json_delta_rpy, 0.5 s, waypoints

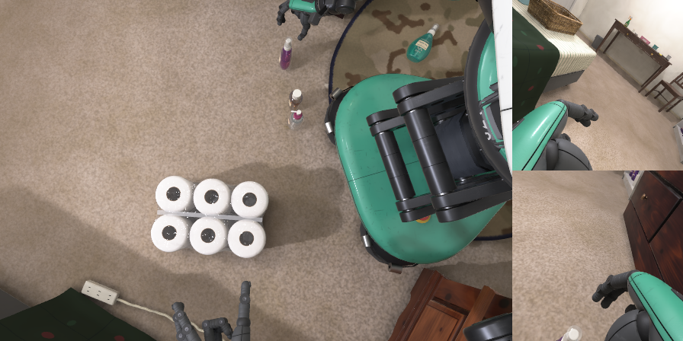R 241 -501 200, 25 14 -96, 51 -86 1, 62, tips 15 8 124, 24 85 125, 6 85 125, -10 40 66, -21 39 59. L 612 136 594, 1 -95 -32, -100 -3 7, 96, tips 15 12 123, 23 -106 124, 6 -106 125, -10 -40 67, -21 -39 60. Camera 506 34 1191, -4 -14 -99, -96 28 0

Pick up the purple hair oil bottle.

{"right": {"position": {"x": 7.2, "y": 16.4, "z": -69.4}, "rotation": {"roll": -0.5, "pitch": 0.2, "yaw": -0.5}, "grip": 0.64, "thumb": {"thumb_x": 0.1, "thumb_y": -0.2, "thumb_z": 0.0}, "index": {"index_x": -0.2, "index_y": -0.6, "index_z": 0.2}, "middle": {"middle_x": -0.2, "middle_y": 0.0, "middle_z": 0.0}, "ring": {"ring_x": 0.0, "ring_y": 0.0, "ring_z": -0.2}, "little": {"little_x": -0.6, "little_y": 0.0, "little_z": -0.2}}, "left": {"position": {"x": -0.1, "y": -0.1, "z": 0.0}, "thumb": {"thumb_x": 0.0, "thumb_y": -0.3, "thumb_z": 0.1}, "index": {"index_x": -0.6, "index_y": -0.1, "index_z": 0.0}, "middle": {"middle_x": -0.4, "middle_y": 0.0, "middle_z": 0.0}, "ring": {"ring_x": -0.1, "ring_y": 0.0, "ring_z": -0.3}, "little": {"little_x": -0.3, "little_y": 0.1, "little_z": 0.5}}}
